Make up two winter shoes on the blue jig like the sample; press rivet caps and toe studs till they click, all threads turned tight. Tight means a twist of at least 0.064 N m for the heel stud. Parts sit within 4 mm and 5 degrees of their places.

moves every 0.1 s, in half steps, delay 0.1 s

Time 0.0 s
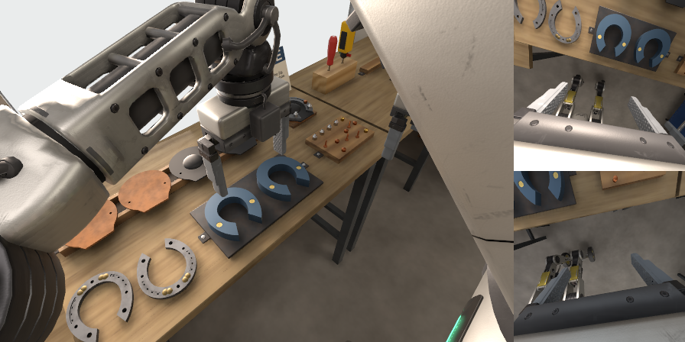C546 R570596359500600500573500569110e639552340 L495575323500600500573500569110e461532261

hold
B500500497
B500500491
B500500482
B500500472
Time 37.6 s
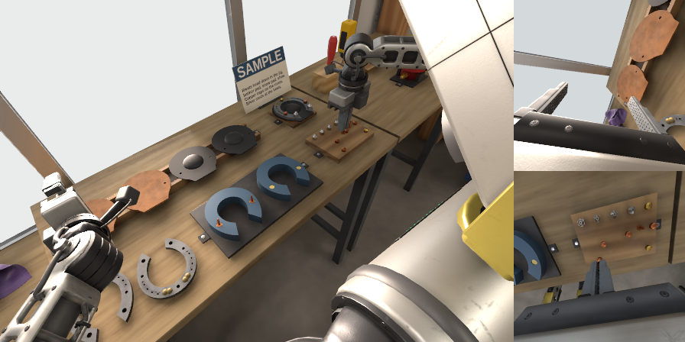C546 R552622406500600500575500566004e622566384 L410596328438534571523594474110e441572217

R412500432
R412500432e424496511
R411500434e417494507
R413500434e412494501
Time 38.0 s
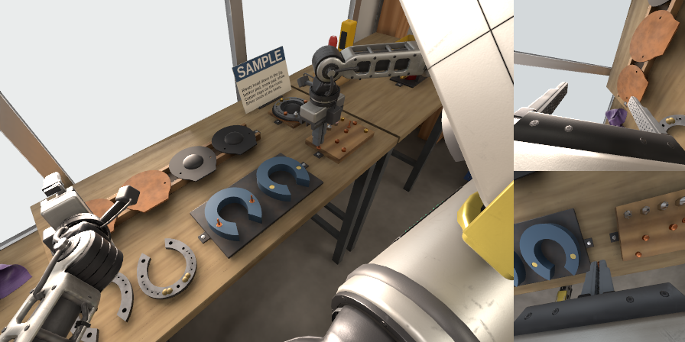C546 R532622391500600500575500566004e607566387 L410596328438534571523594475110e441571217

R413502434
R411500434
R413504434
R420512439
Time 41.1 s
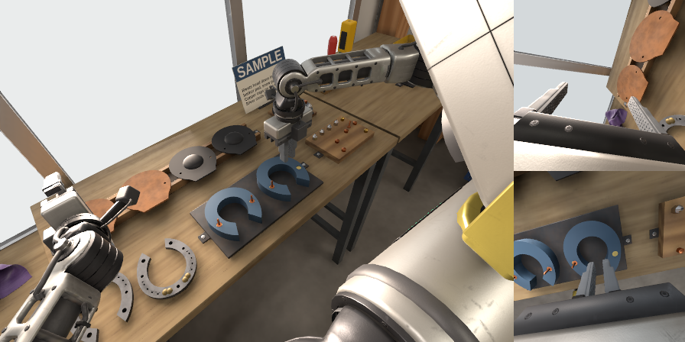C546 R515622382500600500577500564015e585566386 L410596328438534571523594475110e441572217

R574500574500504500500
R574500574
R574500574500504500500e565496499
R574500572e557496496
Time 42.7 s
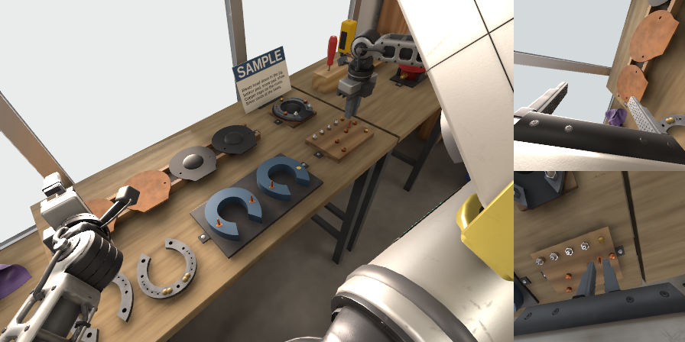C546 R567629432500600500582500558015e621569385 L410596328438534571523594474110e441572217

hold
R500516500
R500532500498502499500
R500534500
R498524499500500500500
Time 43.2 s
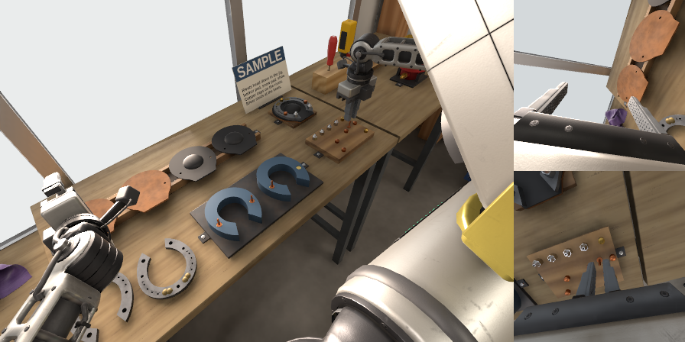C546 R567633432500600500582500557015e620571385 L410596328438534571523594474110e441572217

R500514500
hold
R500500500
R500498500500500500485
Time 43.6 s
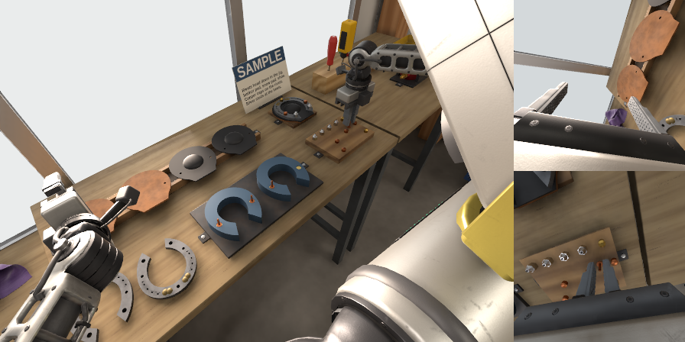C546 R567636432500600500582500557015e620572385 L410596328438534571523594474110e441572217

hold
hold
hold
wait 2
R498476499
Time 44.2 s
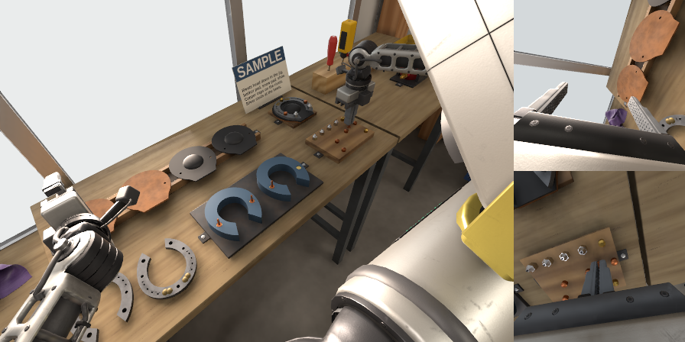C546 R567636432500600500582500557004e620572385 L410596328438534571523594474110e441572217

R495450494
R478440477500498500500
R460444459
R444464444500496500500e486482504
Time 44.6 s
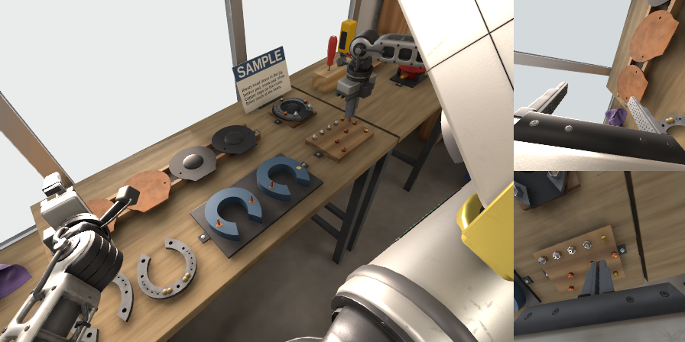C546 R565628430500600500582500557004e620569385 L410596328438534571523594474110e441572217

R433484432500496500500e480488504
R430496427500496500500e469492507
R430500425498494499500
R430500425
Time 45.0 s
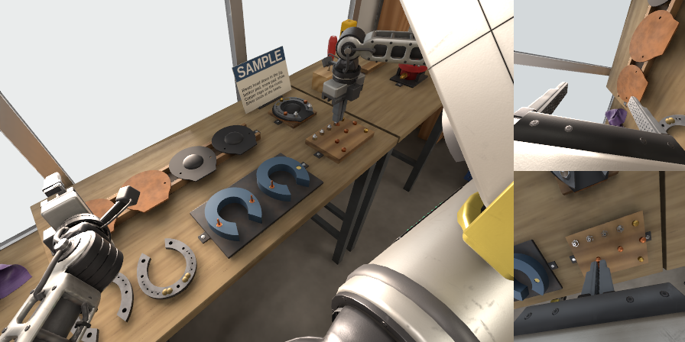C546 R551623416500600500580499560004e616566386 L410596328438534571523594474110e441572217

R428500426499496502500
R428500426500494500500
R430500427500494500500
R431506429499496502500
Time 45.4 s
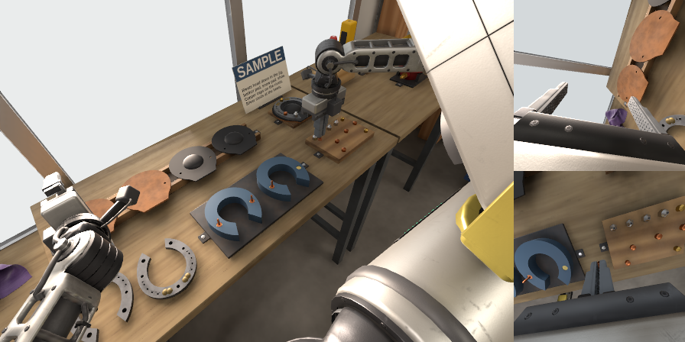C546 R535622400501600500578499563004e606566387 L410596328438534571523594474110e441572217

R438514436499496502500
R455524453
R474528474500498500500
R491518489
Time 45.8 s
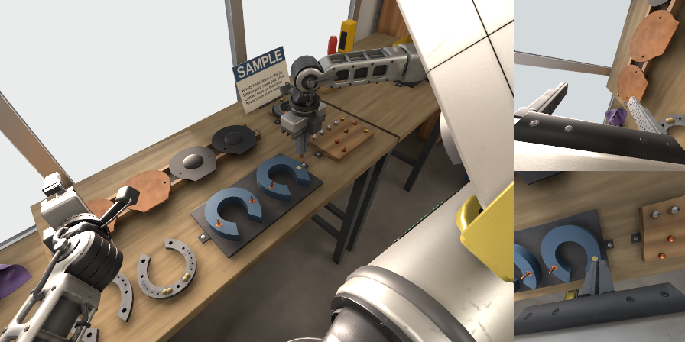C546 R522625387500600500576500565004e594567388 L410596328438534571523594474110e441572217

R499506498
hold
hold
hold
R500512500
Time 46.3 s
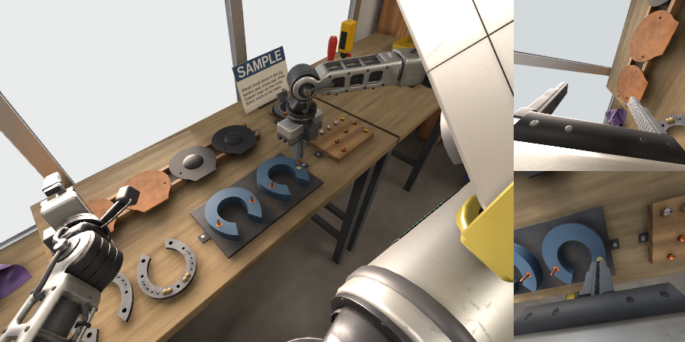C546 R521628385500600500576500565004e593569387 L410596328438534571523594474110e441572217

R500524500
R500526500
R500520500500498500500
hold
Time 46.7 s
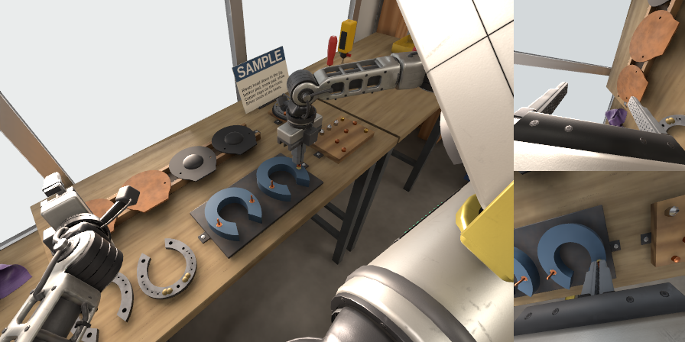C546 R521632385500600500576500565004e593570387 L410596328438534571523594474110e441572217

R500504500
hold
R500500500
R500500500500500500511
hold
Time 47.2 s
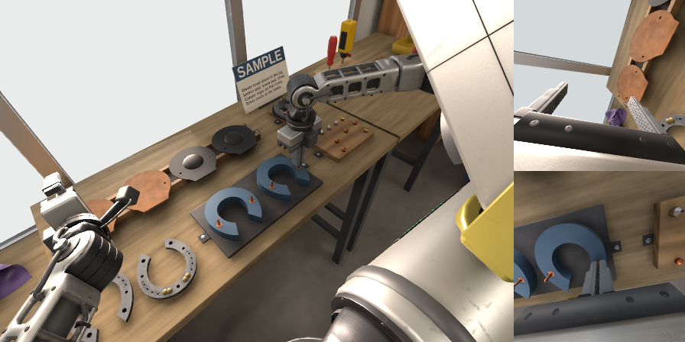C546 R521633385500600500575500566004e593571387 L410596328438534571523594474110e441572217

hold
hold
R500496500 L498504501500500500475
R500472500 L488520505
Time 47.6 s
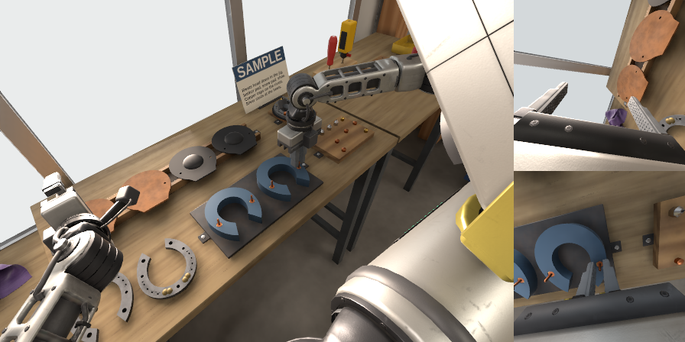C546 R521633385500600500575500566015e593571387 L410596328438534571523594474109e441572217

R497444497500498500500 L478540510500498500500
R481424488500490500500 L469562514498496499500
R463416478500478500500e464452494 L466580517498496499500
R450422471500470500500e449454489 L471586512499496502500
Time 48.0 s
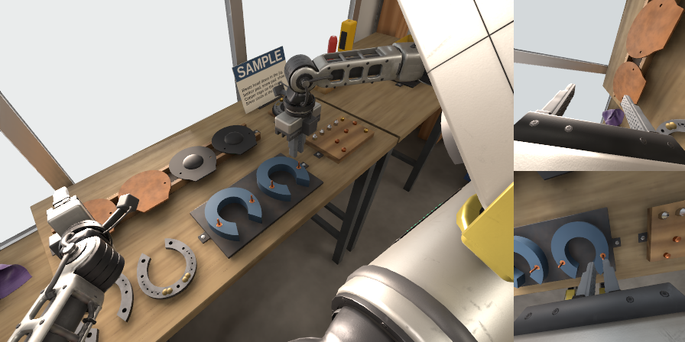C546 R518620383500600500571500570015e591566387 L404607330437535569523594474085e440576220

R445436467500468500500 L481584507
R456454472498474499500 L491568503
R470470483500482500500 L498546501
R484486491500490500500 L502522501
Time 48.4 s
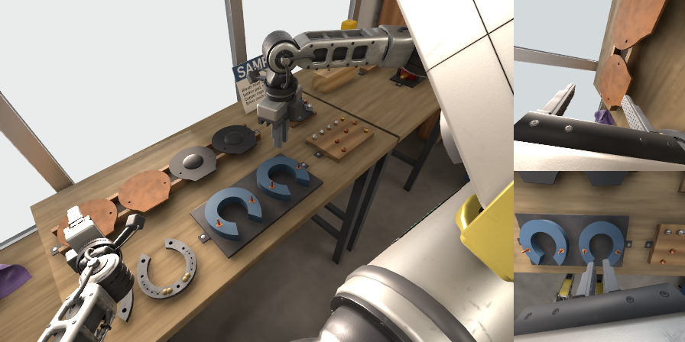C546 R508607377500600500555500583015e580559385 L400623332436534569523594475085e439583225

R495496496 L502506501
hold
hold
hold
R500500500 L492514506501498498500
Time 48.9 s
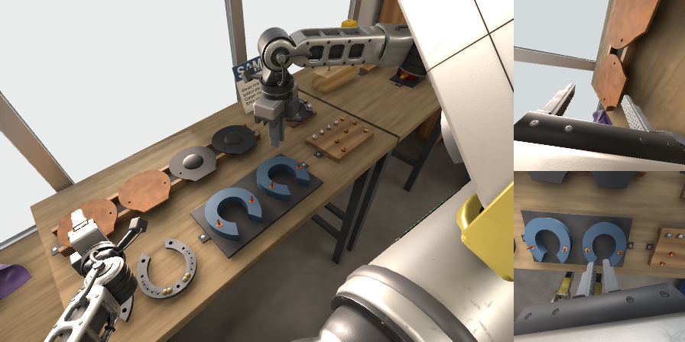C546 R507606377500600500553500585015e578558384 L401625332436534569523594474085e440584226

L485526514501496498500
L481526521
L479516521500498500500
L477510520
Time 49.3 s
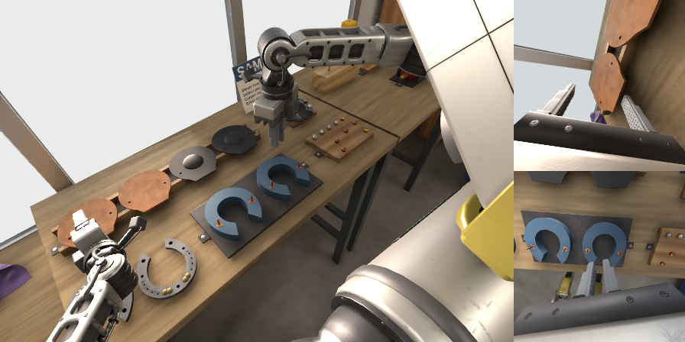C546 R507606377500600500553500585015e578558384 L397629335435535567524594475085e439588229

L480510519
L488506511
hold
hold
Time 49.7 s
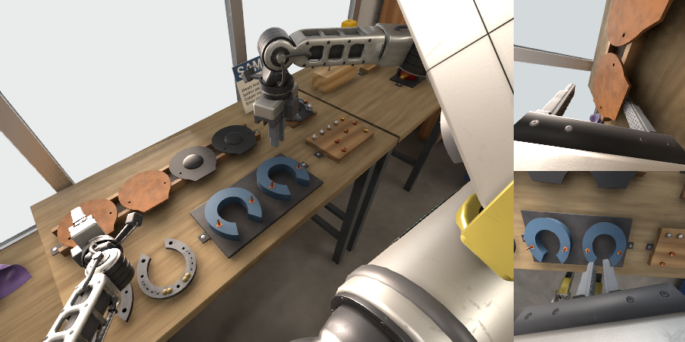C546 R507606377500600500553500585015e578558384 L394631339435535567524594475085e439591233

L500500500500500500466
hold
hold
hold
L500500500500500500474
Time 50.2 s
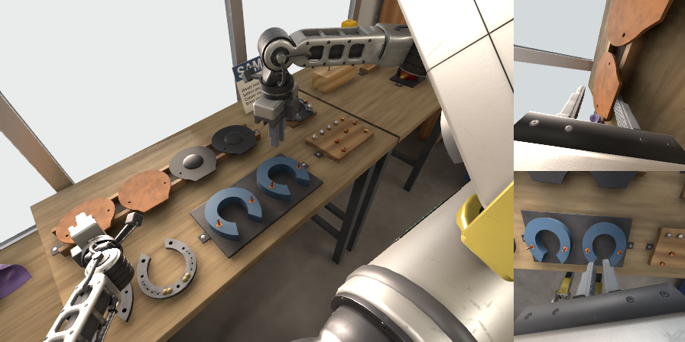C546 R507606377500600500553500585015e578558384 L394631339435535567524594475051e439591233

L502504499
L502508499500500500475
hold
hold
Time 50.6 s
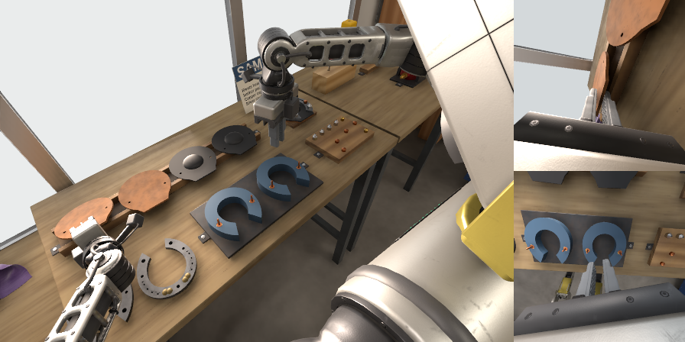C546 R507606377500600500553500585015e578558384 L394632338434534567524594475005e439591233

hold
hold
hold
L502478499504502501500
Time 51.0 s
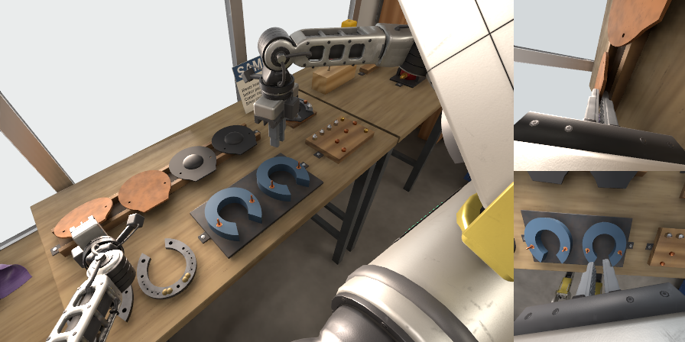C546 R507606377500600500553500585015e578558384 L394631339434533568522594476004e439591233

L502448499508504507500
L508422500513506512500
L524422503513506512500
L555446504510504509500
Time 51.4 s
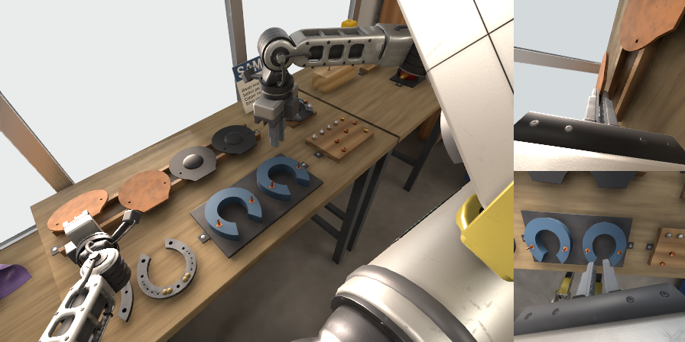C546 R507606377500600500553500585015e578558384 L395622338435526571518597481004e439588230

L588472505508502507500
L603488504
L607496505503502503500
L609500505503502503500
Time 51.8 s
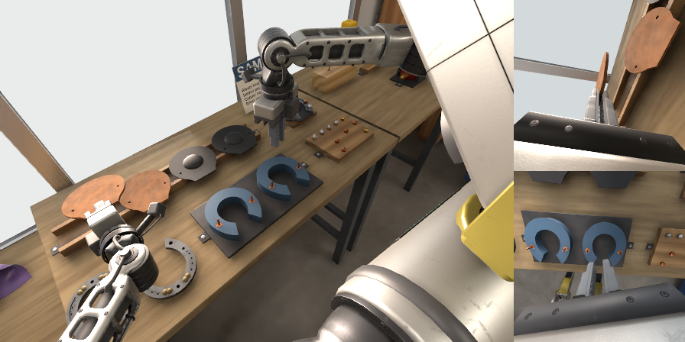C546 R507606377500600500553500585015e578558384 L412614339435519574513598486004e440589228

L609500505
L609498505501500502500e508544538
L609500505503500503500e514552546
L609498505e520560552
